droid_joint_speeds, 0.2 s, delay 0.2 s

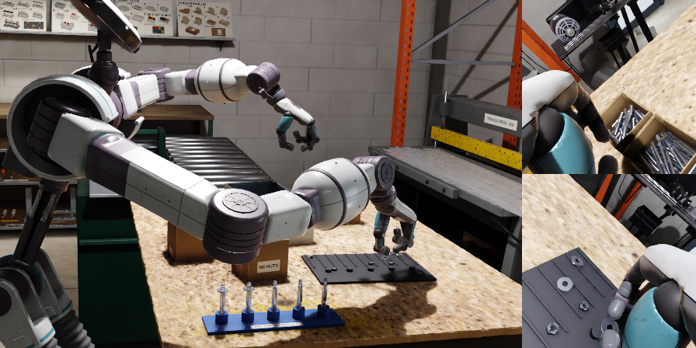R joints 90 33 -69 87 60 -64 20, 843 -53 52, -3 -1 -100, 86 52 -3, 7, tips 24 37 133, 27 74 136, 9 55 82. L joints 128 84 -98 122 73 -68 41, 617 423 221, 0 0 -100, -100 0 0, 8, tips 24 -38 133, 26 -79 136, 9 -54 93. Torso joints 499. Base. Camera 481 -1726 615, 1 98 -21, 100 0 4

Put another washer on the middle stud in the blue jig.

[0.02, 0.35, 0.24, 0.24, 0.63, -0.15, -0.43, 1.00, 0.000, 0.000, 0.000, 0.000, 0.000, 0.000, 0.000, 0.000, 0.000, 0.00, 0.00, 0.00, -0.01, 0.00, 0.01, -0.01, 0.94, 0.000, 0.000, 0.000, 0.000, 0.000, 0.000, 0.000, 0.000, 0.000, 0.000, 0.000, 0.000, 0.00]
